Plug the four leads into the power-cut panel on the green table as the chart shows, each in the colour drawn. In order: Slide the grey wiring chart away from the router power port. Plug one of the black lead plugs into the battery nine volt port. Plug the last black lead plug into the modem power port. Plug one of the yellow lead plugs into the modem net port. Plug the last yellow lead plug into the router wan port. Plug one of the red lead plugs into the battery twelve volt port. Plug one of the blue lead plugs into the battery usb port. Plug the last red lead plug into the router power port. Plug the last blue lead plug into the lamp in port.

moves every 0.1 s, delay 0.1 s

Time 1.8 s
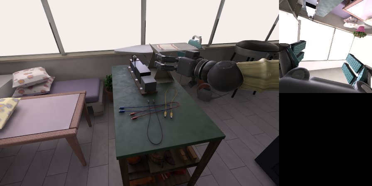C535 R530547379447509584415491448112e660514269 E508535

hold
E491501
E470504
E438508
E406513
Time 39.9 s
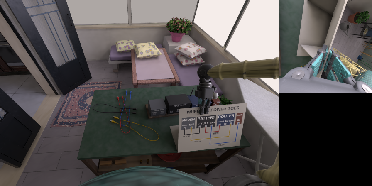C545 R594653364506587450510450414003e660543314 E488545

hold
hold
hold
R499496501
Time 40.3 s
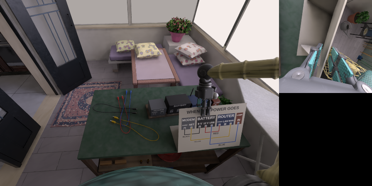C545 R594653363506587450510450414030e660543314 E488545

R498491504
R495485507500499499503
R493479509
R488478513500500499500
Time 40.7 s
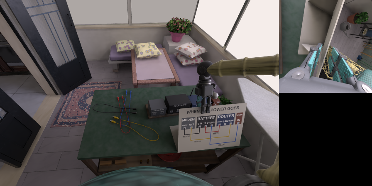C545 R593647366507587451511450414033e658540315 E488545

R479480516501500499500
R470488518505500500500
R464499517509501501500
R463506514513502501500
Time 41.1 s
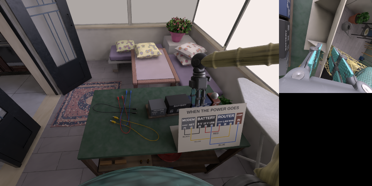C545 R581642374507590457510456411033e651534322 E488545

R463509510517502502500
R464511507520502503500
R465512503521502503500
R464512501521503503500
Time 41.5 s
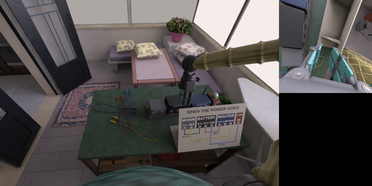C545 R567646377505598478508478403033e647532325 E488545

R463511501520503504500
R463510502520502504500
R466509504522502503500
R466508506523502504500e486500514
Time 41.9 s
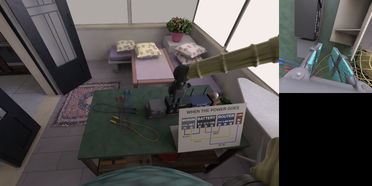C545 R552651379501600508504508400033e642528329 E488545

R465507507522502505500e488509517
R459509509520502507504
R452513511517502509500
R448519513514502509503
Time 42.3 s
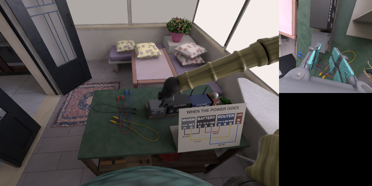C545 R536655383496592538499538408037e634530338 E488545

R447524514511503510500
R448529515506503510500
R451534517501502508500
R455536517493502504500e457524530
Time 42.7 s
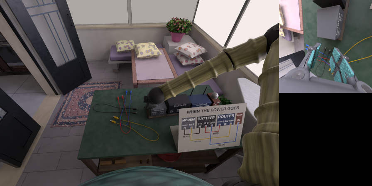C545 R511669391487586549488548413040e613546358 E488545

R460535515484503500500
R465532513479503497503e447506523
R468528512478503494500e457521520
R471526511478503493500e466534517
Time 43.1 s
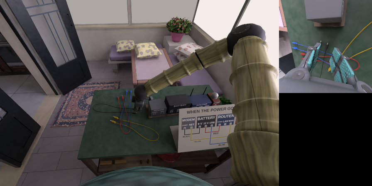C545 R496683397493597523485522404043e592553369 E488545

R473529510480502494500e465536515
R473532510485501496500
R478531507492501497500
R486527504
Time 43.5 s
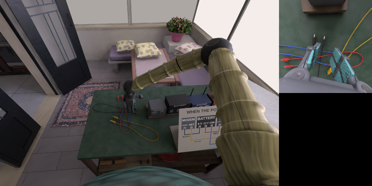C545 R484696401500600500484500401043e576567374 E488545

R494519502500500500500
R499512501
R500507500
hold
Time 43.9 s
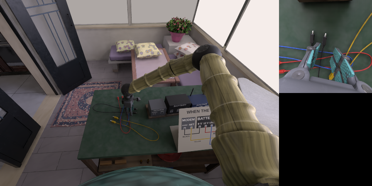C545 R482703402501600500484500401043e573572375 E488545

hold
hold
hold
R501500500
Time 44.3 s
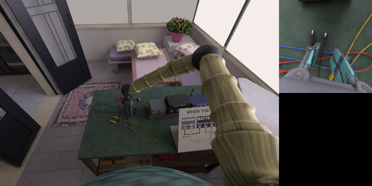C545 R482703402500600500484500401043e573572376 E488545

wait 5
R500500500
hold
hold
R500500500500499500490
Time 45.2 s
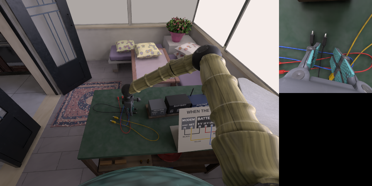C545 R483703402500600500484500401043e573572375 E488545

R502501501500497500500
R504502501500496500500
R505503501500496500500
R505503502500495500500
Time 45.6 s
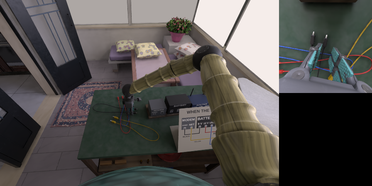C545 R484704403500600500489500401033e574572375 E488545

R505503502500495500491
R505502501500495500500
R504502501500495500500
R504503502500495500500
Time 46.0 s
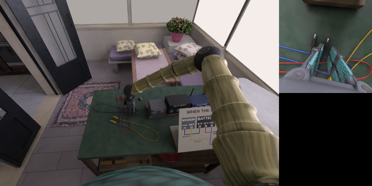C545 R486705403500600500497500400024e576573375 E488545

R504503502500495500500
R503503501
R502504500500499500500
R500505500
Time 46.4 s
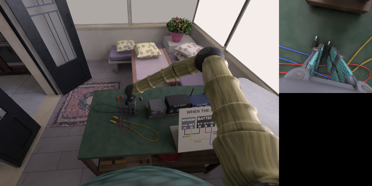C545 R488706404500600500501500400024e576574375 E488545

R499505500
R499504500
R500502500
R500502499
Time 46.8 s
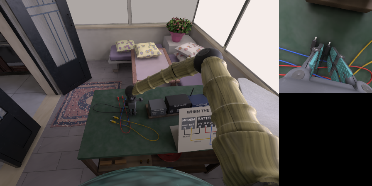C545 R488708404500600500502500400024e576575375 E488545

R500500500
hold
R500500500
hold
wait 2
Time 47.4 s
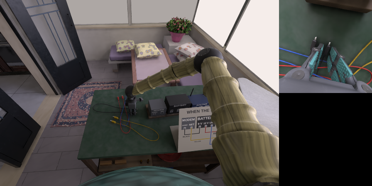C545 R488708404500600500502500400024e576575375 E488545

R500499499500500500477
hold
R500499500
hold
hold
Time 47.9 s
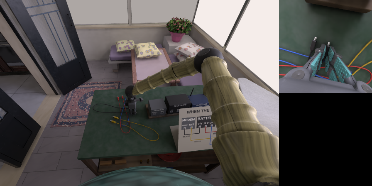C545 R488708404500600500502500400011e576575375 E488545

hold
hold
hold
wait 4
R499500500500500500510
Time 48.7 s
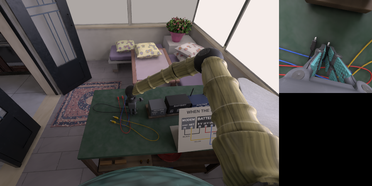C545 R488708404500600500502500400011e576575375 E488545

R499499500500500500508
hold
hold
R499500499
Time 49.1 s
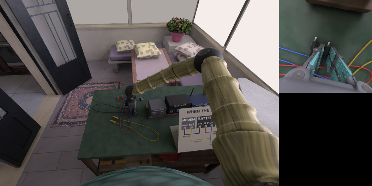C545 R488708404500600500502500400019e576575375 E488545

R496500499
R495500500501500500481
R497500500
hold
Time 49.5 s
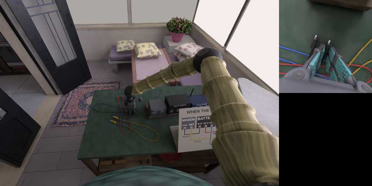C545 R486708404500600500502500400011e575575375 E488545

hold
hold
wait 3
R500491500
R501481499500499500500
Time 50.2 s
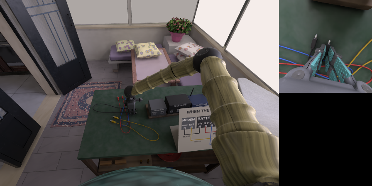C545 R486708404500600500502500400011e575574375 E488545

R503473495502495501500
R506469490506490502500
R510470488511484503500
R512473486516478503500
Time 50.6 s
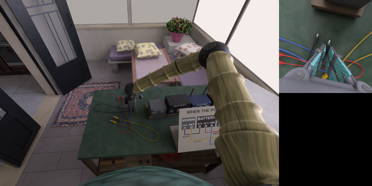C545 R488695401497600508513508401011e583563373 E488545

R514478483519475502500e527477490
R515482479520474500500e527485490
R518487475517473497500e525488490
R520491472514472493500
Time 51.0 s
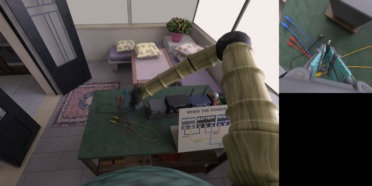C545 R495687393488594532548534419011e595555368 E488545

R522494471510471490500
R523497471505471487500
R526500473498471485500
R527501477492473484500e478456495
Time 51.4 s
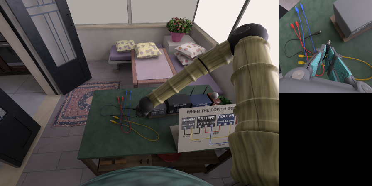C545 R505684380486592537583532453011e596543366 E488545

R526501485488477486500
R523501492485481488500
R521500497484484489500e442450495
R516499502487487492500
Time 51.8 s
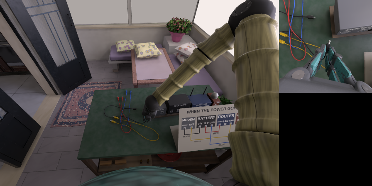C545 R516685374493598517598510481011e579523363 E488545

R513498506489489495500
R513499507490490496500e502500499
R513499507490490497500e538519501
R523501510488489498500e557529499
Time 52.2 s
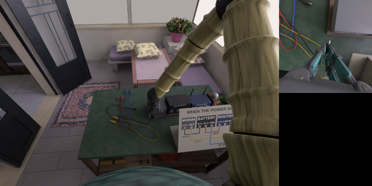C545 R522684376499600501600501496011e575519362 E488545

R533501515487488498500e562532496
R537501515488489499500e554529494
R539502511492494500500e541518491
R540502508496498499500
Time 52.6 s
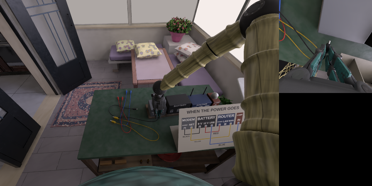C545 R537685381502598481599501514011e602533359 E488545

R541500506498500499500
R541501506500500499500
R539505506503500499500e522500488
R533511505506500500500e515498491
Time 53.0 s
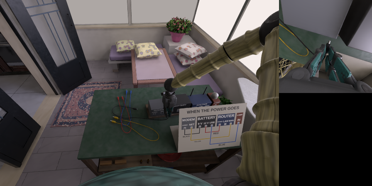C545 R555686384502598480599501514011e616535353 E488545

R523517503510500501500e507499495
R514521501511499501500
R507519501510499501500
R503515501508500501500
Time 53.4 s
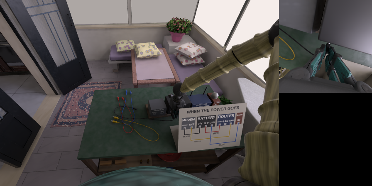C545 R565694385501600493599500515011e617535353 E488545

R501510500
R500505500502500500500
hold
R500500500501500500500
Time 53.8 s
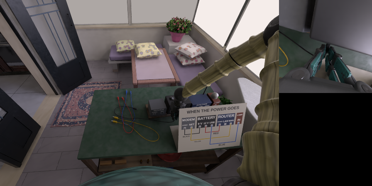C545 R565698386500600499599500514011e615536354 E488545

hold
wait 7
R499500499
hold
hold
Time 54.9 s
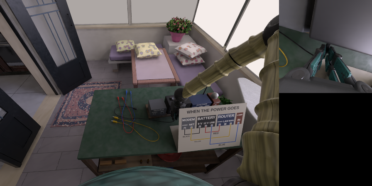C545 R565698386500600500599500514011e615536354 E488545

hold
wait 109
R500499501
R499498502
R497497503
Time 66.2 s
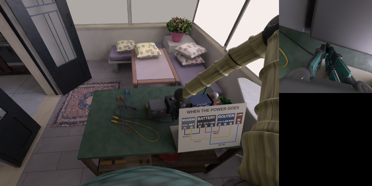C545 R565698386500600500599500514011e615536354 E488545

R498497503
R499498503
R499499504
R498500504
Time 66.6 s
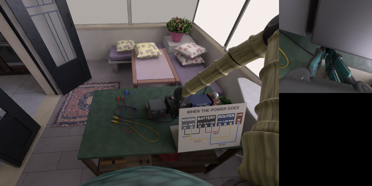C545 R565697387500600500599500514011e615536354 E488545

R498500505
R498500507501499500500
R498501509
R500502499500500500500
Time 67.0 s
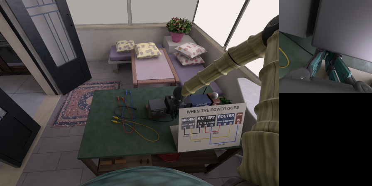C545 R564696389500600499599500515011e615536355 E488545

hold
hold
hold
hold
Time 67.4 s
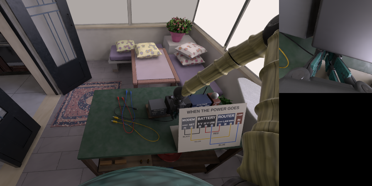C545 R564696388500600500599500515011e615535354 E488545

hold
R500501498500500500500
R500501496
R500501494
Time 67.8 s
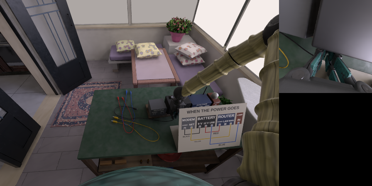C545 R564696388500600500599500515011e615535354 E488545

R501501494
R501500495
R500499496
R500499497
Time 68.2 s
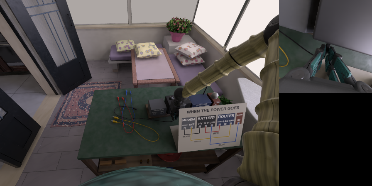C545 R565697385500600500599500515011e615535354 E488545

R500499498
hold
hold
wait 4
R499499502
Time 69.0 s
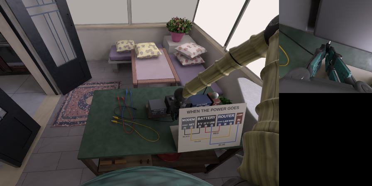C545 R565697385500600500599500515011e616535353 E488545

R499499504
R499499504
R499500504
R499500504
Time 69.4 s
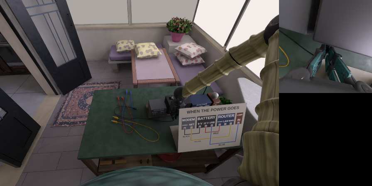C545 R565696387500600500599500515011e615535354 E488545

R498499505
R498499505
R499500506
R499500506
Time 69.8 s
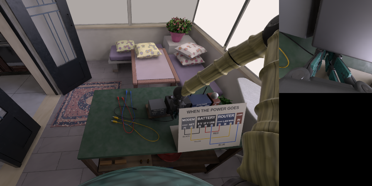C545 R564696389500600499599500515011e615536354 E488545

R498500507
R498500508
R498500508
R499500508
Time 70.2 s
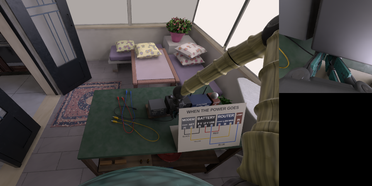C545 R564696390500600499599500515011e615536355 E488545

R499500504
R500500501
R500500500
hold
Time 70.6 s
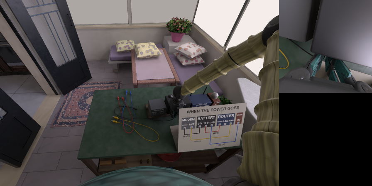C545 R564696390500600500599500515011e615536354 E488545

R499500500
hold
hold
R499500500500500500514
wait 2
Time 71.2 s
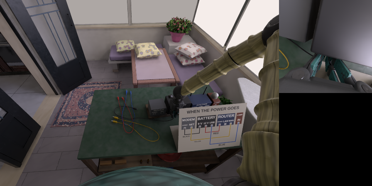C545 R564696390500600500599500515017e615536354 E488545

hold
R500499499
R500498499
R500494498499500500500
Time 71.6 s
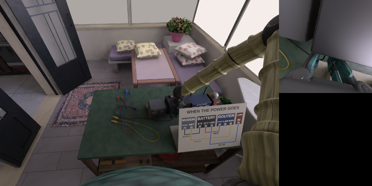C545 R564696390500600500599500515025e615536354 E488545

R499488497497500499500
R497482496494500499500
R495477495493500499500
R492471496492500499500
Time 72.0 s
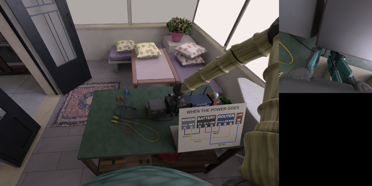C545 R563689388501600493599500515025e618533351 E488545

R489466497491500498500
R479467498493500498500e492486499
R466475498496500499500e479487507
R455485496e470491513
